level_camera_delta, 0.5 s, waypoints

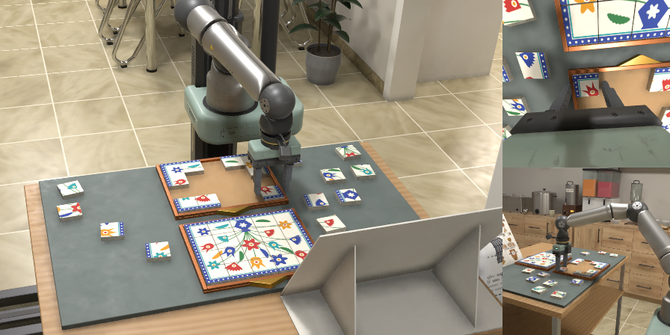R 94 1025 1526, 0 100 0, -95 0 -30, 58. Base. Camera 1069, 2 54 84, 100 -5 0

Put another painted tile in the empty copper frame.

R645488506500507500500
